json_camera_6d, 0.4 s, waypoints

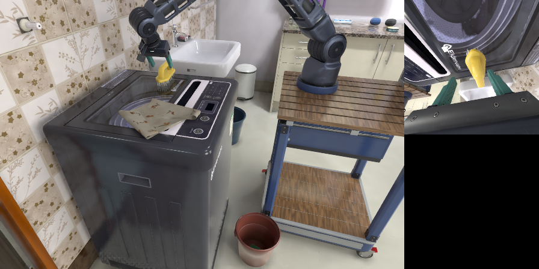R -174 -304 1096, 14 41 90, -97 -13 21, 71. Camera 1391, -1 -83 -56
{"arm": {"position": [-0.174, -0.304, 1.096], "rotation": [-0.199, 0.905, -0.376, -0.969, -0.125, 0.211], "gripper": 0.071}}

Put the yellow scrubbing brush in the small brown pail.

{"arm": {"position": [-0.174, -0.276, 1.123], "rotation": [-0.193, 0.905, -0.379, -0.971, -0.121, 0.205], "gripper": 0.071}}
